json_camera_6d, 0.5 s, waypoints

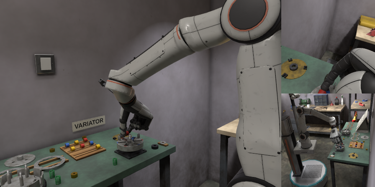R -54 164 871, -26 88 40, 70 -12 71, 0, tips 29 52 178, 30 84 177, 9 62 105, -14 56 94, -30 54 88. Camera 370, -3 -99 -14
{"arm": {"position": [-0.054, 0.164, 0.871], "rotation": [-0.667, -0.467, 0.580, 0.697, -0.118, 0.707], "gripper": 0.000, "thumb": [0.029, 0.052, 0.178], "index": [0.030, 0.084, 0.177], "middle": [0.009, 0.062, 0.105], "ring": [-0.014, 0.056, 0.094], "little": [-0.030, 0.054, 0.088]}}

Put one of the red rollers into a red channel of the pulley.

{"arm": {"position": [-0.055, 0.172, 0.872], "rotation": [-0.669, -0.463, 0.581, 0.691, -0.098, 0.716], "gripper": 0.000, "thumb": [0.031, 0.059, 0.176], "index": [0.030, 0.078, 0.175], "middle": [0.008, 0.061, 0.106], "ring": [-0.014, 0.056, 0.094], "little": [-0.029, 0.054, 0.088]}}
